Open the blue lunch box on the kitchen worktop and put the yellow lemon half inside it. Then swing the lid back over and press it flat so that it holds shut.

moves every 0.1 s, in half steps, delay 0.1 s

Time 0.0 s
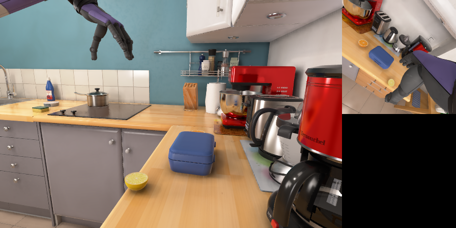C513 R455489400500600500599500485093t515490622i521603619m504605623r487605619l472601598e386474353

hold
B500503497
B501513489
B501525479
B501538468
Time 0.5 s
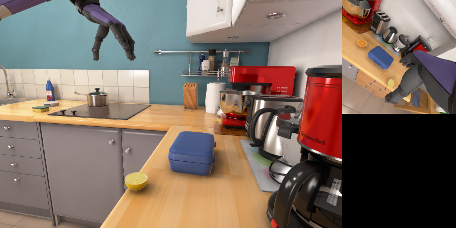C513 R457489400500600500598500483093t515490622i521603619m504605623r487605619l472601598e387474354

B500548460
B499557453
B497563448
B495565445
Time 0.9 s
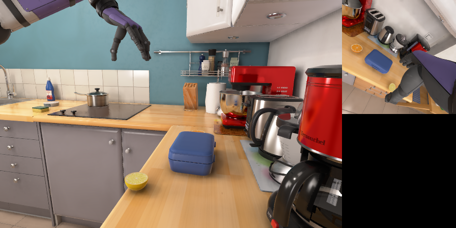C513 R469489407500600501596500471093t515490622i521603619m504605623r487605619l472601598e393474368

B492564446
B490561448
B489555453
B488547459
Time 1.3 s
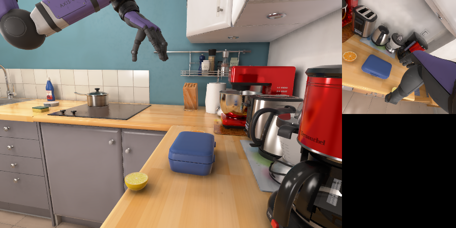C513 R483489413500600501590500456093t515490622i521603619m504605623r487605619l472602598e401474387

B489536468
B492525478
B496513489
hold
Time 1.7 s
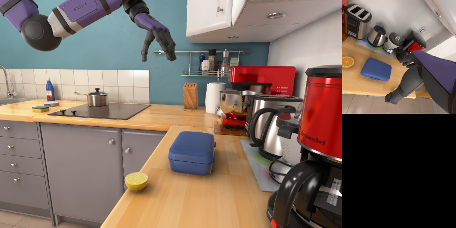C513 R488489417500600501586500448093t515490622i521603619m504605623r487605619l472602598e406474398

hold
hold
hold
hold
R500502500
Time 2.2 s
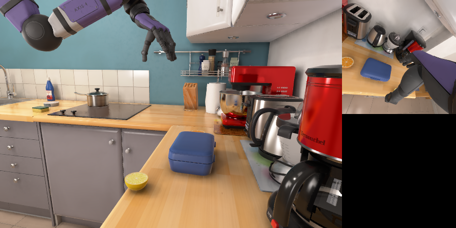C513 R488489416500600500586500448093t515490622i521603619m504605623r487605619l472602598e406474399

R500510500e500510500
R500524500e500524500
R500540500e500538500
R500550500e500544500
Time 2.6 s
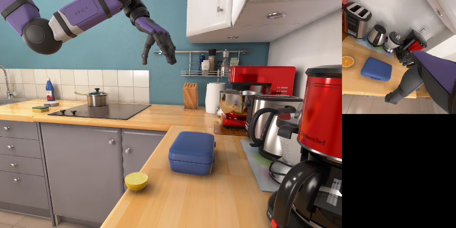C513 R488492417500600500586500448093t515490622i521603619m504605623r487605619l472602598e406476399

R500554500e500544500
R500546500e500542500
R500542500e500542500
R500540500e500542500
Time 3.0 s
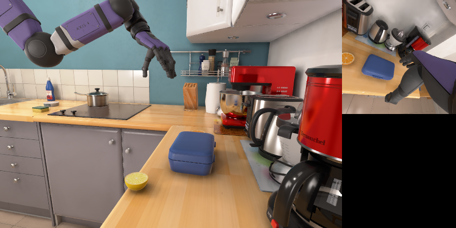C513 R488503417500600500586500448093t515490622i521603619m504605623r487605619l472602598e406485399

R500540500e500542500
R500540500e500542500
R500536500e500542500
R500524500e502536501
